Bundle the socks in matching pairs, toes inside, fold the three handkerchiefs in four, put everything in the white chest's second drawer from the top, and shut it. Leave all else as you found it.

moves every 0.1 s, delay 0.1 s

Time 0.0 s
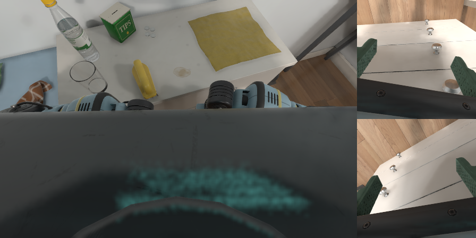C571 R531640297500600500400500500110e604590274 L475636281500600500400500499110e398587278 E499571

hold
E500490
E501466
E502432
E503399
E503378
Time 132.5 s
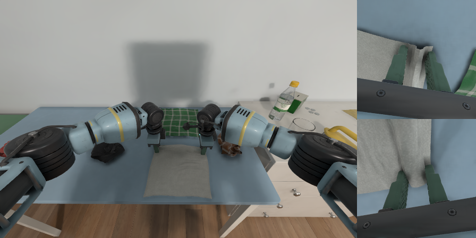C540 R530633349500600500503500600026e583568294 L476632352500600500503500600027e423565297 E500540

R500505500499500500495 L500505500500500500497
hold
hold
R501504499 L500504499
R501504499500500500494 L500504499499500500495
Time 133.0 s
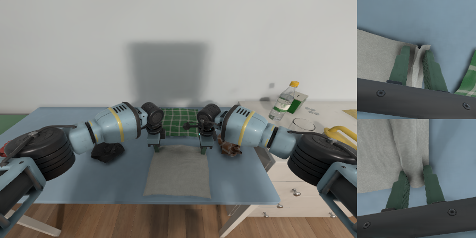C540 R530633349500600500503500600021e582568295 L475632353500600500503500600021e423565297 E500540

R500505500
hold
L499505500
R500504500499500500495 L499505500500500500494
hold
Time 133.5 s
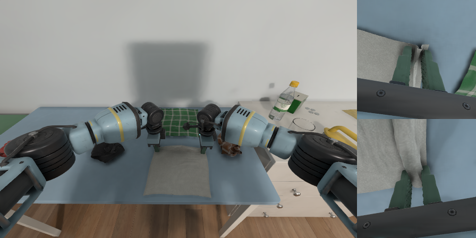C540 R530633349500600500503500600015e583568294 L475632352500600500503500600016e423565297 E500540

hold
hold
R500505500500500500496 L500504500499500500497
hold
hold
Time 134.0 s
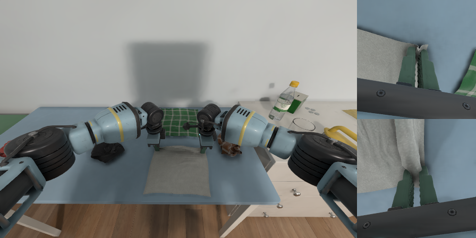C540 R530633349500600500503500600010e583568294 L475632352501600500503500600005e423565297 E500540

L500505499
R501504499499500500495 L500505500500500500495
hold
hold
R500505500 L499504499
hold
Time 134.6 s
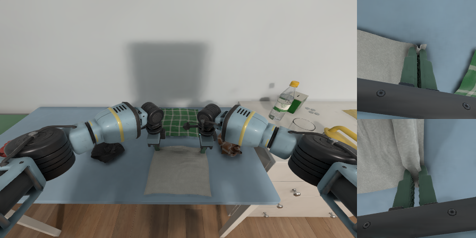C540 R530633349500600500503500600008e583568294 L476632352501600500503500600002e423565297 E500540

hold
L500505500
R501504500
hold
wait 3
R500497498502500500500 L499497498501500501500
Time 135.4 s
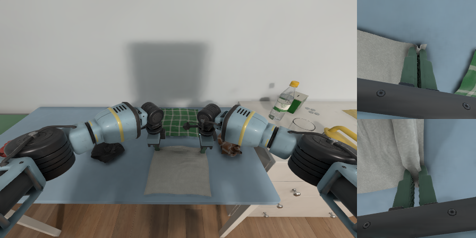C540 R530633349500600500503500600008e583568294 L476632352501600500503500600002e423565297 E500540

R500489496503500500500 L499489496503499501500
R500481495504499500500 L500481495504499500500
R500480494504499499500 L500479494504500500500
R500482492506500499500 L499482491505500500500
R500483489507500500500 L499484488506500500500
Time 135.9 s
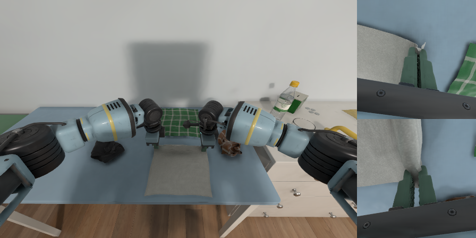C540 R530626347501600506502494600008e587565294 L475625350500600506502494600002e418562297 E500540

R500485486507500500500 L499485486507500500500
R499486485507500500500 L499486485508500500500
R499488484508500500500 L499488483508500500500
R499490483508500500500 L499490482507500500500e484492495
R499492482507500500500 L499492482507500500500
